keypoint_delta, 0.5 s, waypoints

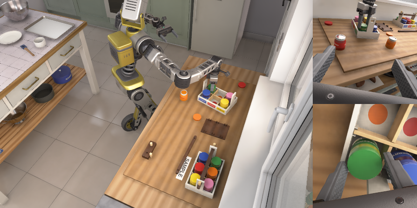R 319 1243 1284, 0 100 0, -14 0 -99, 58. L 63 1124 1683, 53 17 -83, -84 0 -54, 90. Base. Camera 1328, -3 74 67, 100 4 0

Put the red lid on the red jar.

R550472518505500512523500486 L500500500 B500500500
